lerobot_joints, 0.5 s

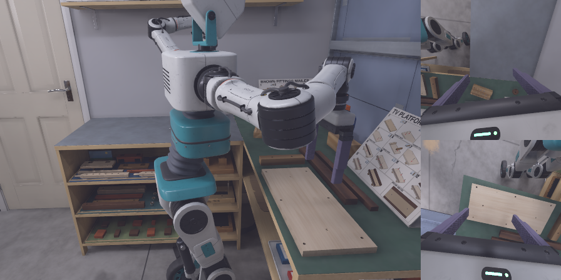R joints 90 92 -78 131 -82 99 -132, 297 -375 208, 0 1 -100, 14 99 1, 128. L joints 32 130 -27 95 124 -97 -13, 249 566 377, 0 0 -100, 0 100 0, 128. Torso joints 390. Base. Camera -174 -910 542, 25 90 -36, 96 -28 -2
{"right_j1.pos": 89.6, "right_j2.pos": 92.1, "right_j3.pos": -77.9, "right_j4.pos": 131.5, "right_j5.pos": -81.7, "right_j6.pos": 98.6, "right_j7.pos": -131.7, "right_grip.pos": 100, "left_j1.pos": 31.8, "left_j2.pos": 129.9, "left_j3.pos": -26.9, "left_j4.pos": 95.2, "left_j5.pos": 124.3, "left_j6.pos": -97.2, "left_j7.pos": -12.8, "left_grip.pos": 100, "t1.pos": 389.6, "forward.pos": 0.0, "left.pos": 0.0, "turn_left.pos": 0.0}

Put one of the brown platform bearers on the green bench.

{"right_j1.pos": 84.6, "right_j2.pos": 97.9, "right_j3.pos": -81.7, "right_j4.pos": 127.5, "right_j5.pos": -87.7, "right_j6.pos": 92.0, "right_j7.pos": -140.8, "right_grip.pos": 100, "left_j1.pos": 31.8, "left_j2.pos": 129.9, "left_j3.pos": -26.8, "left_j4.pos": 95.2, "left_j5.pos": 124.3, "left_j6.pos": -97.2, "left_j7.pos": -12.8, "left_grip.pos": 100, "t1.pos": 389.6, "forward.pos": 0.0, "left.pos": 0.0, "turn_left.pos": 0.0}
